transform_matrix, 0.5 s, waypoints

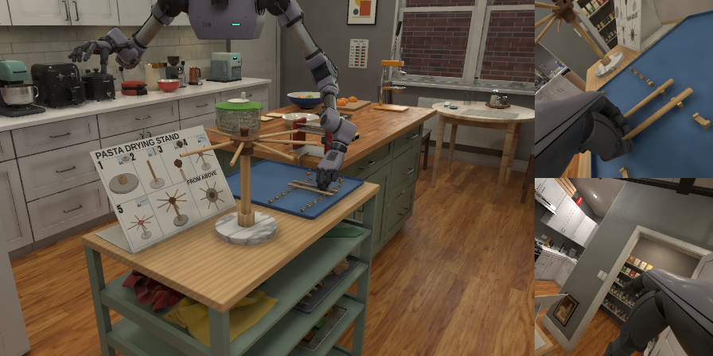R 470 -346 450, 62 9 -78, 79 -9 61, 96, tips 15 -12 123, 26 105 124, 5 106 125, -16 106 122, -40 102 103. L 335 451 24, 0 0 -100, -90 44 0, 9, tips 15 -35 125, 22 -59 126, 5 -59 125, -11 -40 66, -27 -38 60. Base. Camera 1816 537 592, -92 -19 -34, -20 98 0
right matrix: 0.011 0.786 0.618 0.470 0.992 -0.087 0.094 -0.346 0.128 0.611 -0.781 0.450; gripper: 0.096; thumb: 0.015 -0.012 0.123; index: 0.026 0.105 0.124; middle: 0.005 0.106 0.125; ring: -0.016 0.106 0.122; little: -0.040 0.102 0.103
left matrix: -0.436 -0.900 -0.002 0.335 -0.900 0.436 -0.003 0.451 0.003 0.001 -1.000 0.024; gripper: 0.009; thumb: 0.015 -0.035 0.125; index: 0.022 -0.059 0.126; middle: 0.005 -0.059 0.125; ring: -0.011 -0.040 0.066; little: -0.027 -0.038 0.060
base: 0.000 0.000 0.000

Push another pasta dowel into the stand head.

right matrix: 0.011 0.786 0.618 0.470 0.992 -0.087 0.094 -0.346 0.128 0.612 -0.781 0.450
left matrix: -0.436 -0.900 -0.002 0.335 -0.900 0.436 -0.002 0.451 0.003 0.001 -1.000 0.024; gripper: 0.000; thumb: 0.017 -0.052 0.119; index: 0.021 -0.050 0.123; middle: 0.005 -0.052 0.122; ring: -0.011 -0.040 0.063; little: -0.027 -0.038 0.058
